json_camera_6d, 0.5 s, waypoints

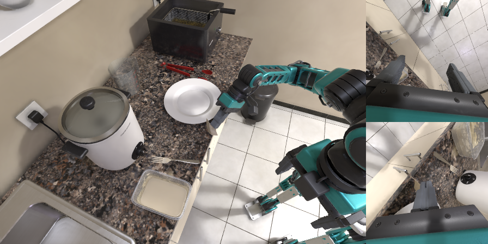R 122 7 735, -47 76 45, -66 4 -75, 1. L 225 135 372, 6 56 83, 36 76 -54, 94. Camera 709, -6 -56 -83
{"right": {"position": [0.122, 0.007, 0.735], "rotation": [0.587, 0.652, -0.480, -0.656, 0.037, -0.754], "gripper": 0.001}, "left": {"position": [0.225, 0.135, 0.372], "rotation": [0.932, -0.327, 0.157, 0.358, 0.764, -0.536], "gripper": 0.094}}

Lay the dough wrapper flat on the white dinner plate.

{"right": {"position": [0.057, -0.070, 0.749], "rotation": [0.588, 0.651, -0.480, -0.657, 0.037, -0.753], "gripper": 0.000}, "left": {"position": [0.225, 0.135, 0.372], "rotation": [0.932, -0.327, 0.157, 0.358, 0.764, -0.536], "gripper": 0.094}}
